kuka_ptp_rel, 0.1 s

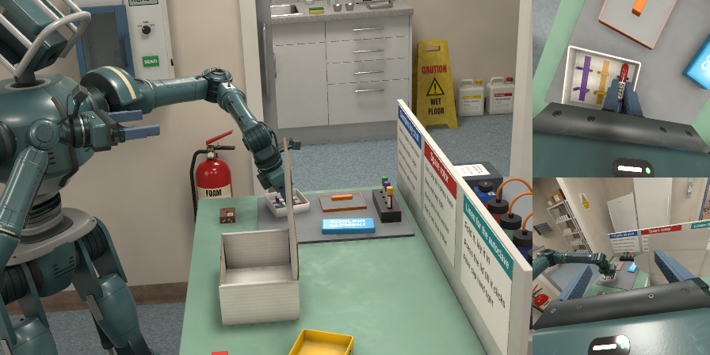R joints 50 24 -34 138 -127 60 22, 377 37 1271, 42 90 -7, 90 -43 -2, 110. L joints 66 81 -82 112 58 -77 92, 414 461 933, 20 32 -93, 82 -57 -2, 11. Torso joints 452. Base. Camera 1522 -929 1716, -60 71 -37, 78 63 -7

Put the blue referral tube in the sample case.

L: PTP_REL {A1 0.01, A2 0.01, A3 0.01, A4 0.05, A5 -0.01, A6 -0.01, A7 0.02}
L: GRIP(26.0)
